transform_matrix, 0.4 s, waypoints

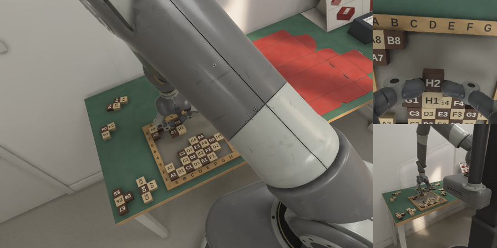R 531 136 67, 1 -2 -100, 9 -100 2, 21, tips 0 -26 158, 30 126 155, 0 19 160, -30 126 155. Base. Camera 43 188 775, 55 -9 -83, -33 -94 -12
matrix: 0.996 0.089 0.009 0.531 0.089 -0.996 -0.021 0.136 0.007 0.022 -1.000 0.067; gripper: 0.021; thumb: 0.000 -0.026 0.158; index: 0.030 0.126 0.155; middle: 0.000 0.019 0.160; ring: -0.030 0.126 0.155
base: 0.000 0.000 0.000

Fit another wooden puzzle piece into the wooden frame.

matrix: 0.996 0.086 0.003 0.448 0.086 -0.996 -0.025 0.050 0.000 0.025 -1.000 0.063; gripper: 0.007; thumb: 0.000 -0.018 0.155; index: 0.030 0.127 0.156; middle: 0.000 0.007 0.154
